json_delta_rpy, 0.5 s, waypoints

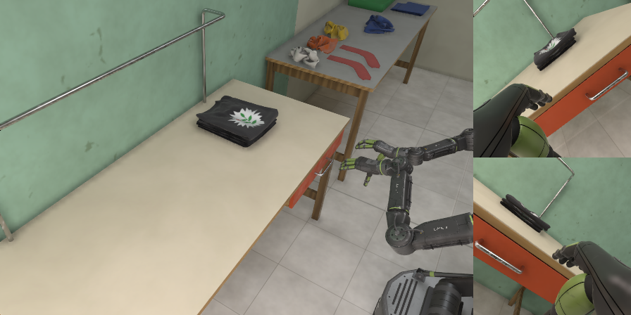R 570 -220 800, 64 0 -77, 77 0 64, 96, tips 15 -12 123, 21 106 124, 4 106 125, -13 107 121, -28 104 102. L 550 20 866, 34 -3 -94, -94 8 -34, 96, tips 15 12 123, 21 -104 125, 4 -107 125, -13 -107 121, -28 -104 102. Base. Camera 318 1361 1968, 41 -66 -63, -84 -55 3

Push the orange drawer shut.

{"right": {"position": {"x": -19.4, "y": 6.8, "z": 29.4}, "rotation": {"roll": -0.1, "pitch": 4.4, "yaw": 0.5}, "thumb": {"thumb_x": 0.0, "thumb_y": -0.1, "thumb_z": 0.3}, "index": {"index_x": 0.0, "index_y": 0.8, "index_z": -0.2}, "middle": {"middle_x": -0.1, "middle_y": 0.5, "middle_z": 0.2}, "ring": {"ring_x": 0.6, "ring_y": -0.5, "ring_z": -0.1}, "little": {"little_x": 0.8, "little_y": 0.1, "little_z": -0.1}}, "left": {"position": {"x": 0.0, "y": 0.2, "z": -0.1}, "thumb": {"thumb_x": 0.0, "thumb_y": 0.1, "thumb_z": 0.2}, "index": {"index_x": 0.0, "index_y": -1.8, "index_z": 0.1}, "middle": {"middle_x": 0.1, "middle_y": 0.0, "middle_z": 0.0}, "ring": {"ring_x": -0.4, "ring_y": 0.7, "ring_z": 0.4}, "little": {"little_x": 0.4, "little_y": 0.2, "little_z": -0.5}}, "base": {"forward": 0.2, "left": 0.0, "turn_left": 0.0}}
